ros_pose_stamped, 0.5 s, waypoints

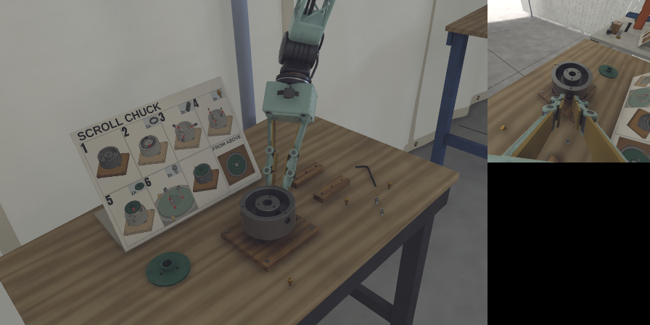R 320 -635 951, 61 36 -71, 50 -86 0, 21. Camera 922 -4 1597, -52 -65 -56, -75 66 -8
pose: {position: {x: 0.3198, y: -0.6348, z: 0.9506}, orientation: {x: -0.892, y: -0.241, z: -0.368, w: 0.100}}
gripper: {position: 0.0215}

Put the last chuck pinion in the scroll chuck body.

pose: {position: {x: 0.3072, y: -0.6421, z: 0.9499}, orientation: {x: -0.892, y: -0.241, z: -0.368, w: 0.100}}
